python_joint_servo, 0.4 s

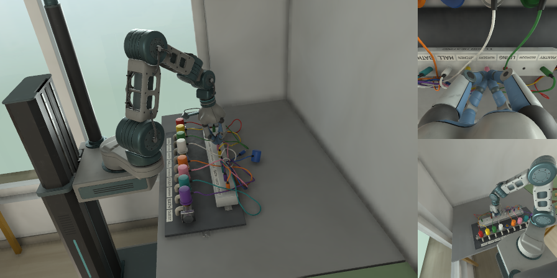R joints 53 -98 13 123 6 39 -2, 419 85 92, 12 0 -99, 73 68 9, 0, tips 0 -9 159, 12 0 160, 0 10 159, -10 0 159. Torso joints 582. Base. Camera 291 -1046 782, 7 85 -52, 98 -14 -10
arm.servo_j([0.927, -1.711, 0.219, 2.153, 0.107, 0.685, -0.034])
arm.gripper.move(0.000)
arm.move_thumb(0.000, -0.009, 0.159)
arm.move_index(0.012, 0.000, 0.160)
arm.move_middle(0.000, 0.010, 0.159)
arm.move_ring(-0.010, 0.000, 0.159)
torso.move(0.582)
base.move(0.000, 0.000, 0.000)

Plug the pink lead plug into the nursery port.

arm.servo_j([0.915, -1.694, 0.177, 2.126, 0.115, 0.765, -0.009])
arm.gripper.move(0.055)
arm.move_thumb(0.000, -0.036, 0.158)
arm.move_index(0.036, 0.000, 0.158)
arm.move_middle(0.000, 0.037, 0.157)
arm.move_ring(-0.044, 0.000, 0.155)
